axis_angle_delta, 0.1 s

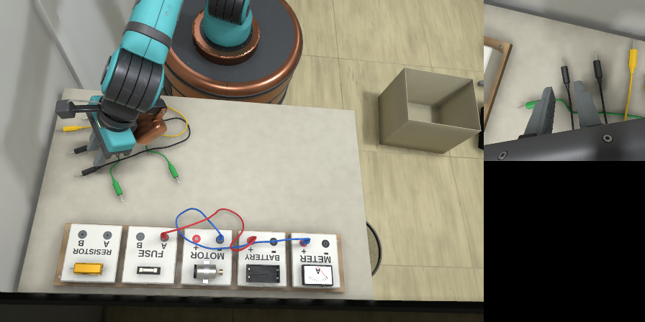R 800 -9 74, 38 -31 -87, -65 -76 -1, 25. Camera 983 293 789, -38 -3 -92, -37 92 12

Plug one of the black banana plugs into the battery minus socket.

position: 0.0 -0.2 -0.6; rotation: -0.39 0.81 -0.43 0.8
